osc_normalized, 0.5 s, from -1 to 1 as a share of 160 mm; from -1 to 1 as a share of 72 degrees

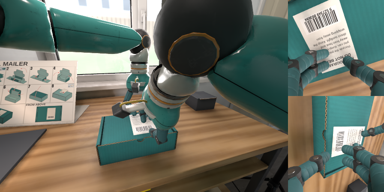R 448 -17 899, 59 12 -80, 74 32 59, 19, tips 0 -19 146, 12 18 146, -12 18 146. L 560 15 870, 0 1 -100, 17 98 1, 23, tips 0 20 144, 12 -20 145, -12 -19 145. Base. Head 0 20. Camera 201 0 1070, 94 0 -35, 0 -100 0

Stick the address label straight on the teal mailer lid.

[0.076, -0.561, 0.184, 0.030, 0.028, 0.088, 0.69, 0.000, 0.000, 0.000, 0.000, 0.000, 0.000, 0.000, 0.000, 0.000, -0.200, -0.047, -0.019, 0.001, -0.006, 0.146, 0.53, 0.000, 0.028, 0.007, 0.000, -0.021, 0.007, 0.000, -0.028, 0.006, 0.000, 0.000, 0.000, 0.000, 0.000]
